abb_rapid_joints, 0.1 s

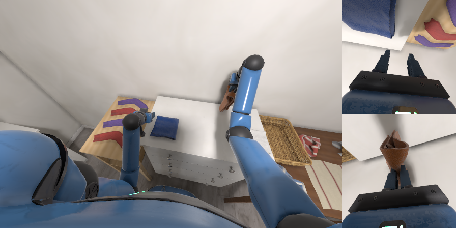R joints 2 52 83 -2 -112 3, 726 -247 601, 38 -4 -92, 10 99 0, 13. L joints 5 -2 139 3 -89 -3, 512 238 500, 75 0 -67, -1 100 0, 48. Torso joints 703. Base. Head 11 52. Camera 104 15 1059, 61 12 -78, 20 -98 0
T_ROB_R: MoveAbsJ [2.2,52.0,82.6,-1.7,-111.9,2.8], vmax, fine, tool0;
T_ROB_R: g_MoveTo 12.9;
T_ROB_L: MoveAbsJ [4.7,-2.0,139.4,3.4,-89.2,-2.9], vmax, fine, tool0;
T_ROB_L: g_MoveTo 48.5;
Set_torso [702.7];
Set_base [0.0,0.0,0.0];
Set_head [11.5,51.6];

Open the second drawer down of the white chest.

T_ROB_R: MoveAbsJ [2.3,52.0,82.7,-1.3,-111.9,2.7], vmax, fine, tool0;
T_ROB_R: g_MoveTo 7.0;
Set_base [0.0,-0.1,0.0];
